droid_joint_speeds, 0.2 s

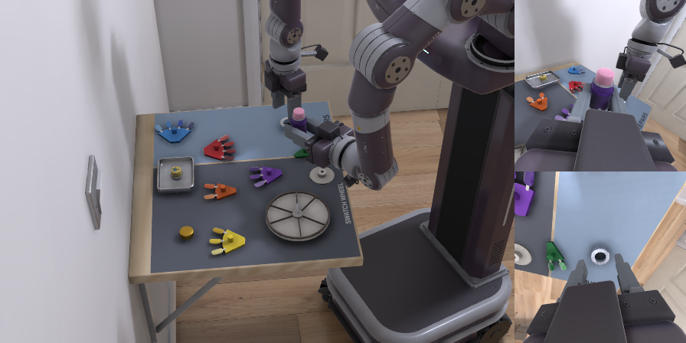R joints -7 30 61 88 -2 2 2, 339 -154 57, -1 0 -100, 12 -99 0, 51. L joints 3 63 46 81 -76 -85 -10, 389 -10 135, 27 -95 -14, -96 -27 0, 33. Torso joints 826. Base. Camera 990 1103 1244, -30 -65 -70, -90 44 -3

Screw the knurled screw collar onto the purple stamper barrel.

[-0.01, 0.25, -0.01, -0.10, -0.06, -0.14, 0.08, 0.46, 0.00, 0.02, -0.01, -0.02, 0.00, 0.00, 0.00, 1.00, 0.004, 0.000, 0.000, 0.00]
